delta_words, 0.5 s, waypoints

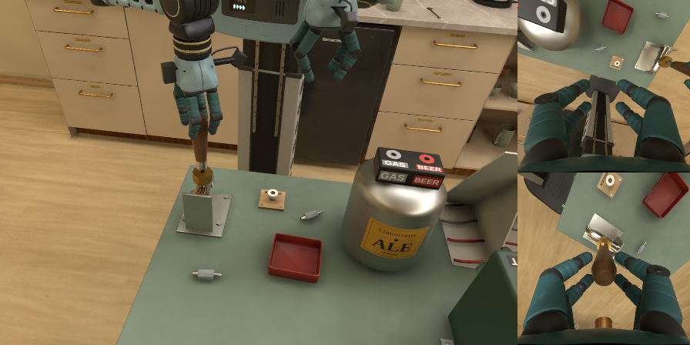R -94 396 592, 0 100 0, 43 0 -90, 29, tips 19 -23 131, 19 23 131, -19 23 131, -19 -23 131. L 125 304 639, 0 100 0, -99 0 -16, 36, tips 19 26 131, 19 -26 131, -19 -26 131, -19 26 131. Camera 1464, 3 65 76, 100 -4 0

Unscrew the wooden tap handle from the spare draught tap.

R right 0 cw 53 close 1t500500500i500500500m500500500r500500500 L right 0 tipaway 0 open 1t500500500i500500500m500500500r500501500
